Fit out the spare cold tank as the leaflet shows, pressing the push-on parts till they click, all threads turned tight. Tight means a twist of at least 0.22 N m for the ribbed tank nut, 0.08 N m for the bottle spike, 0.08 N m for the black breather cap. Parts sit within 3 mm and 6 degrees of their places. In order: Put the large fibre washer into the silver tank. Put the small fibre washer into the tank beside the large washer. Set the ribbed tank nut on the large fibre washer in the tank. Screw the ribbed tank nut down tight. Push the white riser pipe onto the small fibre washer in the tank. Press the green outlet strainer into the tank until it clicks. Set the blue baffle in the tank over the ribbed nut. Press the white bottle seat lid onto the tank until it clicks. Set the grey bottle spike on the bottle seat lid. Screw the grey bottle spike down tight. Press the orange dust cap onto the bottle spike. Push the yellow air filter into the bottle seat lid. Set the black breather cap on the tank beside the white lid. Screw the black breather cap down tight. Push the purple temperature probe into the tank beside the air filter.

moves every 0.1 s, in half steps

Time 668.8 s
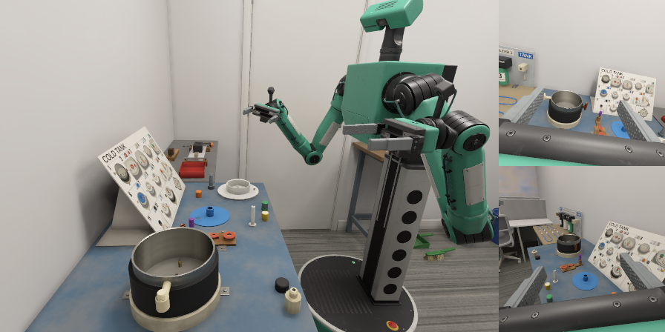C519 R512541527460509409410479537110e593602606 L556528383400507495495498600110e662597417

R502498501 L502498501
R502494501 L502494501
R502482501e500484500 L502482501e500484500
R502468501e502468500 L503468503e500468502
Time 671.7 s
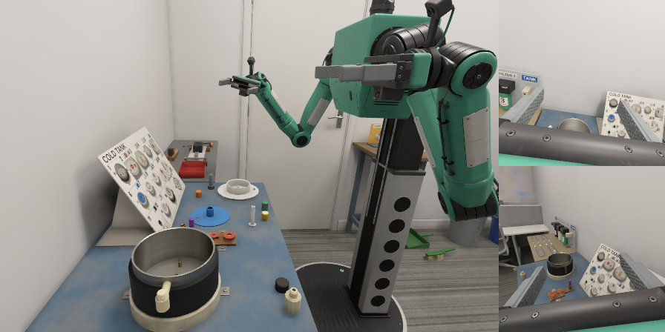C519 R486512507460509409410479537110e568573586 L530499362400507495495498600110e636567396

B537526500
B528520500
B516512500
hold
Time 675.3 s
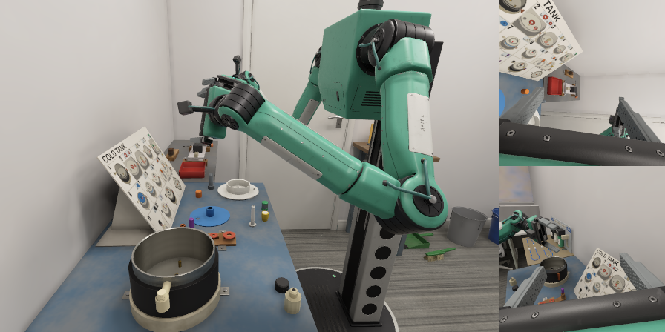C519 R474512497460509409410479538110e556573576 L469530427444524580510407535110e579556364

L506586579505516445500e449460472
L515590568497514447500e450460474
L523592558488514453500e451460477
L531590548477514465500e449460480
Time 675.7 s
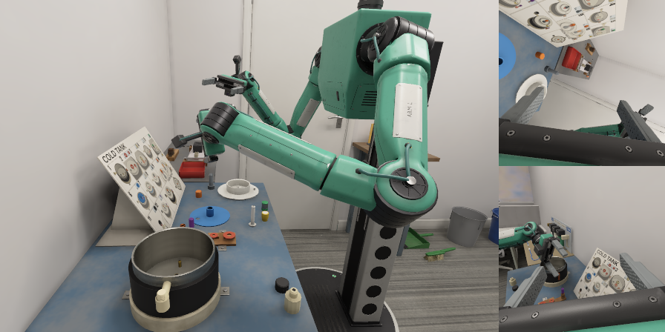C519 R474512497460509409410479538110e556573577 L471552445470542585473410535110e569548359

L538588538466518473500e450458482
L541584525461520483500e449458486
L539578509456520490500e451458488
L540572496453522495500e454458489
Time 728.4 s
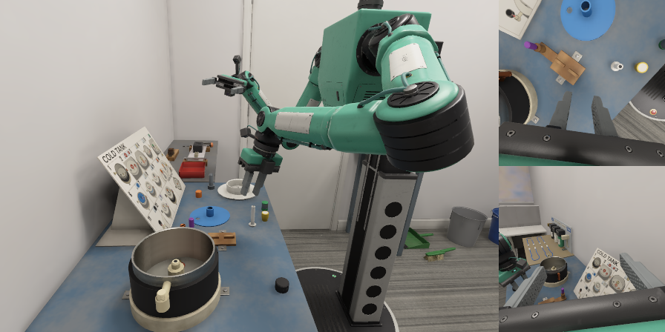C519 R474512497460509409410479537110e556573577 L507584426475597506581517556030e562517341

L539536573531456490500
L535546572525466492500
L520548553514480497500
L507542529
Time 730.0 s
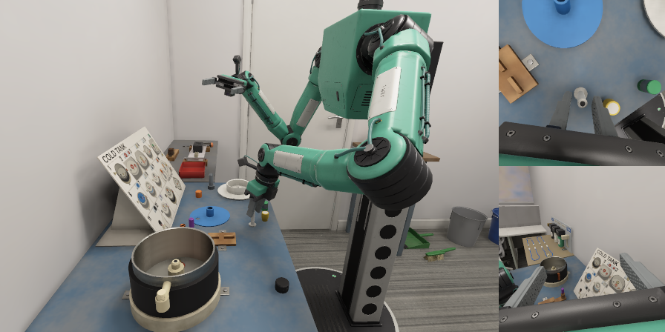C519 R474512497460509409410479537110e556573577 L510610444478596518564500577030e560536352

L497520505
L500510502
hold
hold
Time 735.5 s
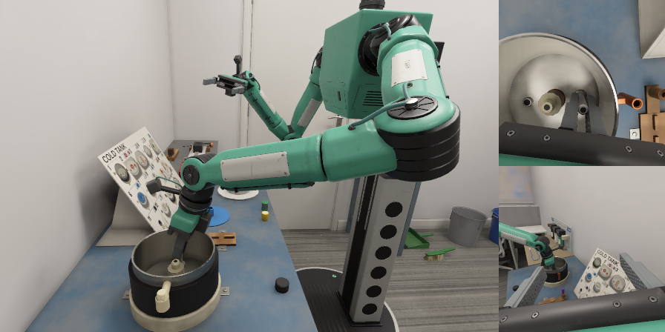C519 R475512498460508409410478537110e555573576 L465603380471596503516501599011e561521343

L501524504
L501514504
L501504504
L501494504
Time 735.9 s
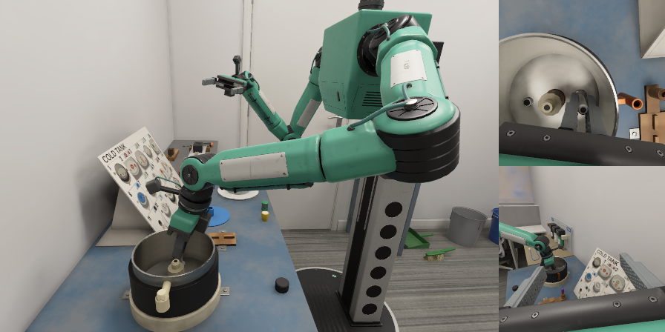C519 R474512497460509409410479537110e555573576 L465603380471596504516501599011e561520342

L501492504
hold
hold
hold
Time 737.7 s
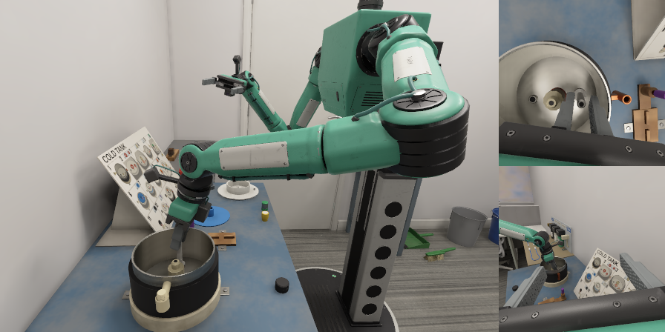C519 R474512497460509409410479537110e556573577 L465596380471596504516501599022e562517341

L524442529497502503500
L540456552494504501500
L556470573488504503500
L565480587486504503520
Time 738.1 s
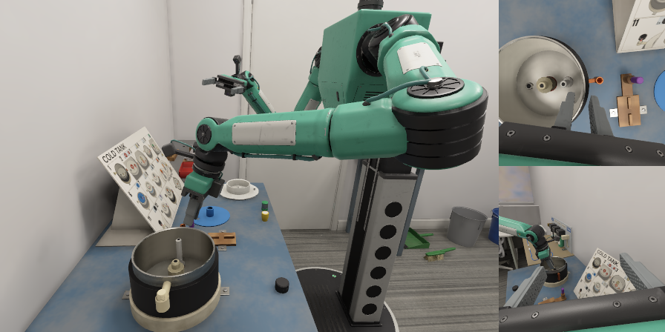C519 R474512497460509409410479537110e556573577 L473585391470595500518506598022e564514339

L571488593488506501500
L571494593490508501500e483520515
L572500595496510501500e482524517
L570504598501510498500
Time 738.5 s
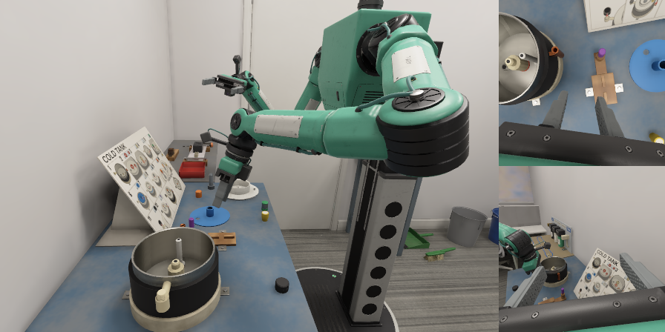C519 R474512497460509409410479537110e556573577 L486583408468595495523513597042e562518341

L570508598503510497500
L570510598505510497500
L571514600505510497500
L569518600507510496500
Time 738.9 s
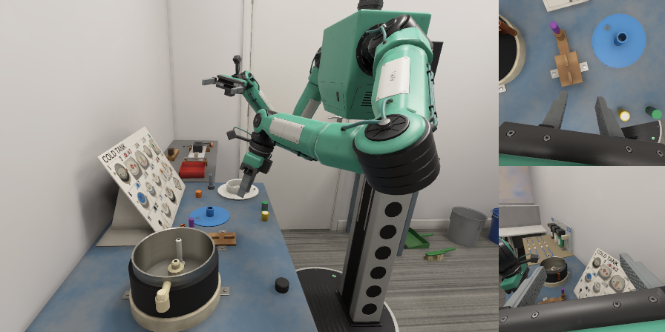C519 R474512497460509409410479537110e555573576 L503586432470595501531509595042e558529348

L567522601510510498500
L564528599510510498500e482558552
L564534597508510498500e482560558
L560540596506510499500e488564565
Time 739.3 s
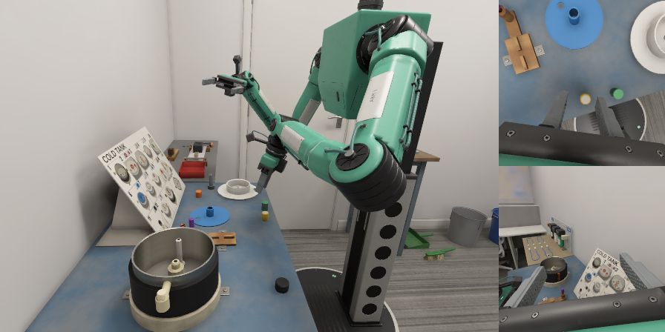C519 R474512497460509409410479537110e555573576 L516591451472596508537503593042e554542359

L549552587502508500500e494564567
L535558574e498556565
L519554549
L506542525
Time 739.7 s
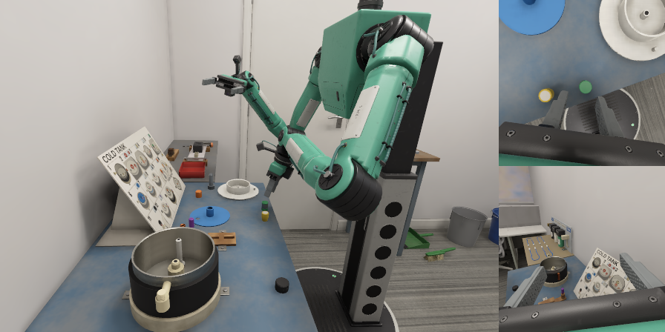C519 R474512498460509409410479537110e555573576 L525602469473596511541501591042e554554372

L500522508
L500506502
hold
hold
hold
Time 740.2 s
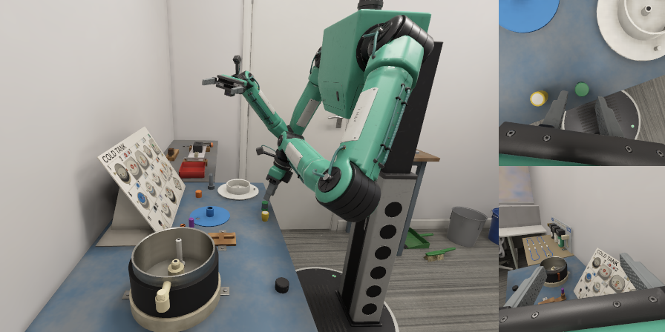C519 R474512498460509409410479537110e556573577 L525607471473596511541501591042e554555374

hold
L501500498
hold
hold
hold
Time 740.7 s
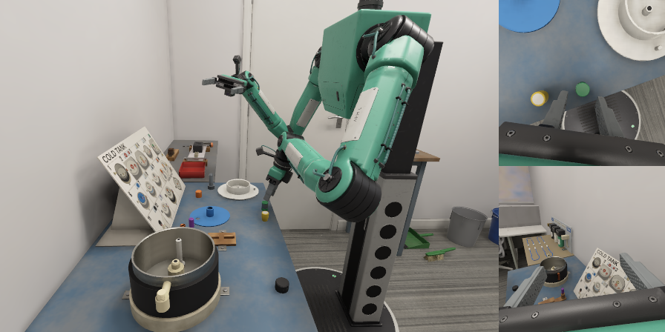C519 R474512498460509409410479537110e556573577 L525607471473596511541501591042e554555373

L499512502
L495526503
L491538504
L489544507
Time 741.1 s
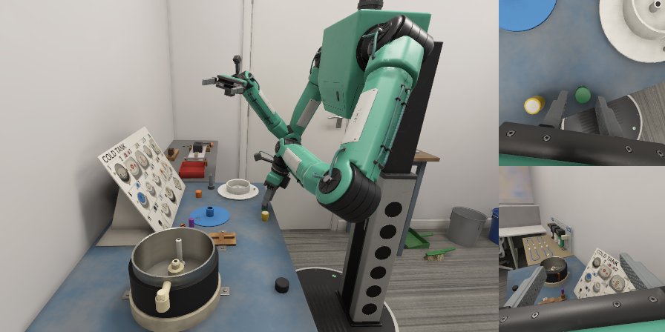C519 R474512498460509409410479537110e556573577 L523612471473596511541501591042e555556374

L491538506
L493526504
L496512501
hold
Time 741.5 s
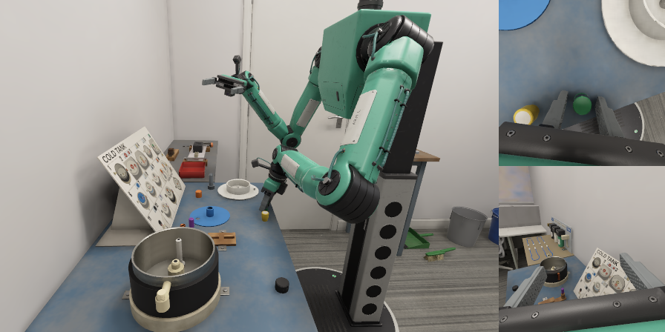C519 R474512498460509409410479537110e556573577 L521619472473596511541501591042e555557376

hold
L502498500500500500460
L502498501500500500460
L502498501500500500467
hold
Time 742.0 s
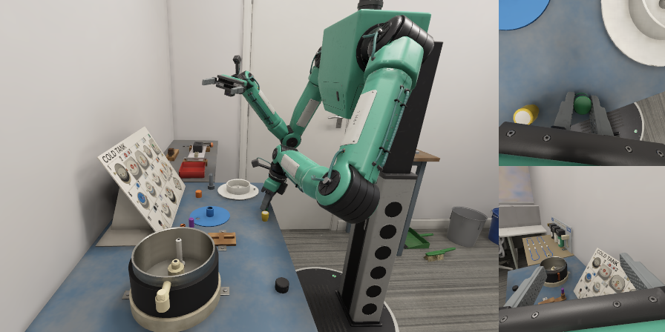C519 R474512498460509409410479537110e556573577 L521618472473596511541501591023e555557376

hold
hold
L502478500
L501452496502498500500
L494426483501488498500e485478481
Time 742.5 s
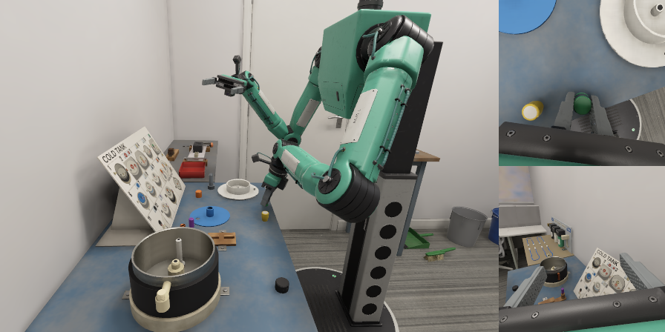C519 R474512498460509409410479537110e556573577 L521612471473596511540500592023e555556375

L487410466503478495500e483472475
L478410446505466495500
L467418428507456494500
L460430415507452496500
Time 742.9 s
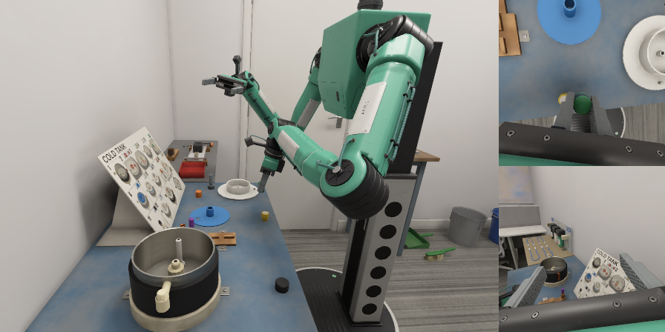C519 R474512498460509409410479537110e555573576 L515593458474596508513495599023e554550367

L456442408508450500500
L454454402507450502500
L453462398507450502500
L451470397505450503500e530448447
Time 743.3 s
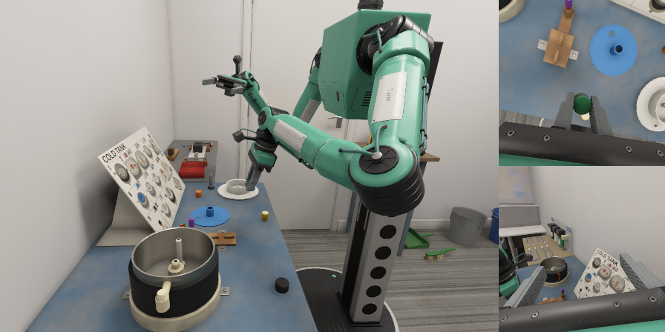C519 R474512497460509409410479537110e555573576 L505583436471596504475489596023e561540354

L449476395505450503500
L448482394505450503500
L451486395505450503500
L452490394505452505500
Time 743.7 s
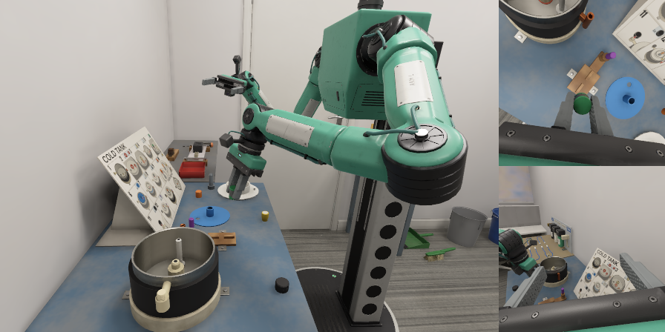C519 R474512497460509409410479537110e556573577 L493580413470595496442485580023e568530345

L450494393505452505500
L452500393504450501500
L454504394501450496500e496486493
L454508394498450490500e480496503
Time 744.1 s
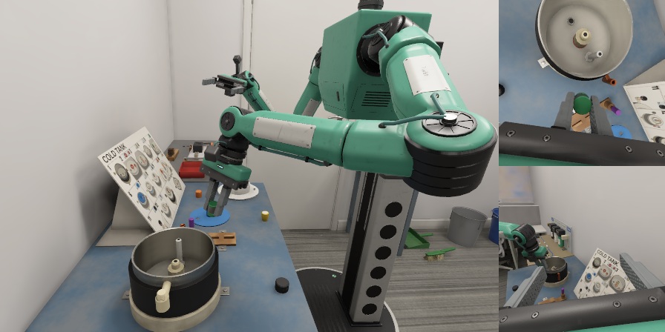C519 R474512497460509409410479537110e556573577 L482581389474596487416484552023e571524341

L455514396493448487500e468506512
L457520397490450486500e460516521
L460528401488456485500
L463538410489472488500
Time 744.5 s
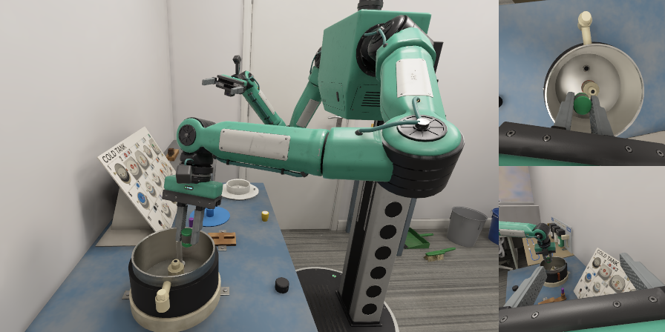C519 R474512497460509409410479537110e555573577 L474586369490597476403495523023e564527344

L468546424492486492500
L479546450495494495500
L490540478
L499522494
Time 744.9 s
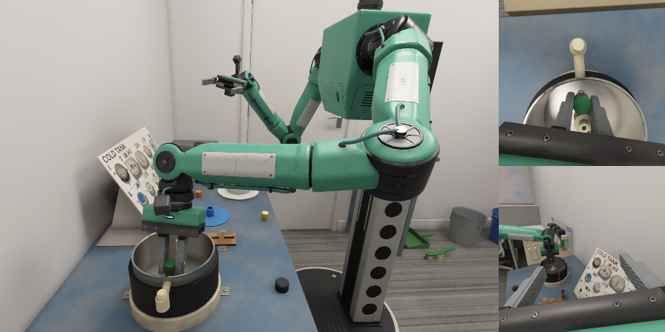C519 R474512497460509409410479537110e555573577 L468596356496596472401500516023e559530348

hold
hold
hold
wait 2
L501496506
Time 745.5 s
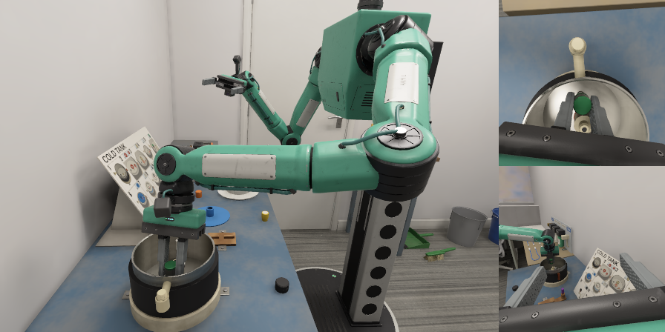C519 R474512497460509409410479537110e555573577 L468597356495596472401500517023e560530348

hold
hold
hold
L503510503
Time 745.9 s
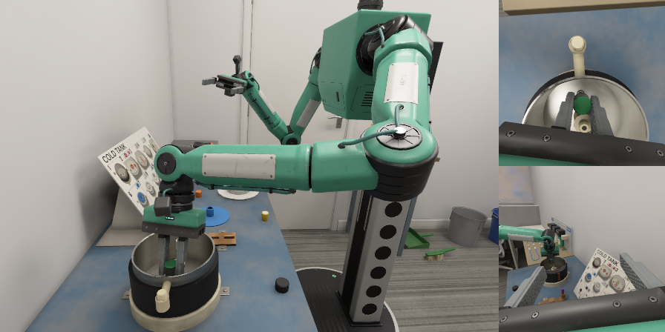C519 R474512497460509409410479537110e555573577 L468597357495596472401500517023e559530348

L503522503
L500534502
L500540500
L502536501
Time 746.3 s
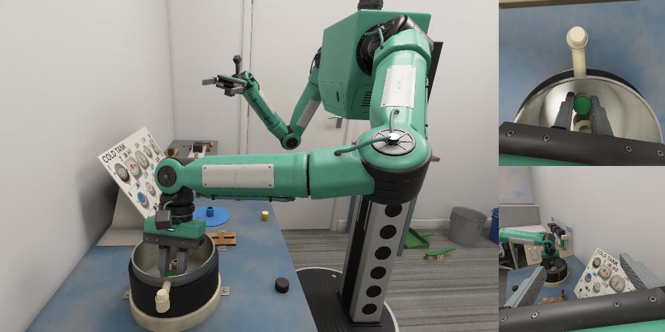C519 R474512497460509409410479537110e555573577 L468604357496596472401500517023e559533350

L500526502
L500518502
L502514501
hold
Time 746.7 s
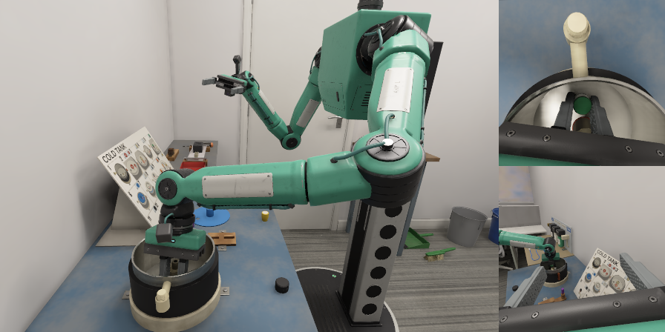C519 R474512497460509409410479537110e555573577 L468609357495596472401500517023e559535352

hold
L502510501
L502520501
L503530503
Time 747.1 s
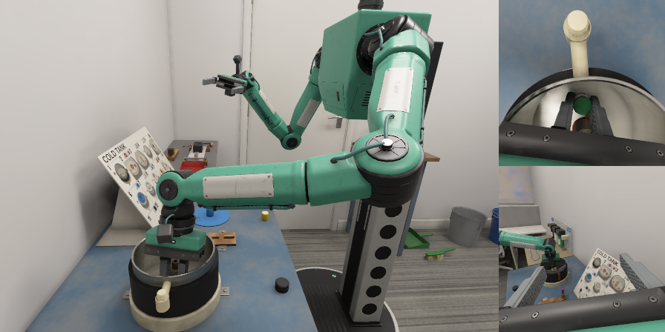C519 R475512498460508409410478537110e555573576 L468609357495596471401500517023e558535352

L502540501
L502540501
hold
hold
